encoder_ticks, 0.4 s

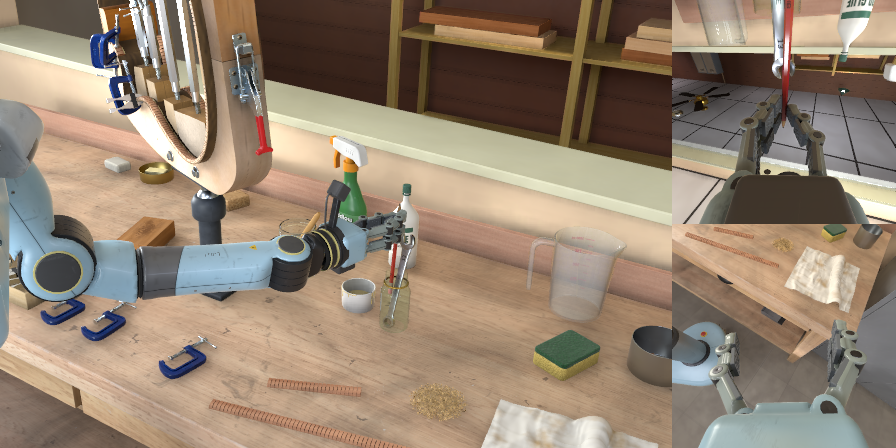R joints 5 37 80 91 -71 88, 470 -331 1006, 37 73 -57, 92 -35 16, 104. L joints 16 -3 69 -107 -22 -78, 670 291 1067, 94 34 0, -34 94 5, 7. Torso joints 647. Camera 162 -711 1604, 33 83 -44, 93 -36 2
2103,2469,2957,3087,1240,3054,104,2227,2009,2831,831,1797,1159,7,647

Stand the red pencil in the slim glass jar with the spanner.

2102,2470,2957,3088,1240,3054,104,2249,2016,2694,608,1747,1412,5,647
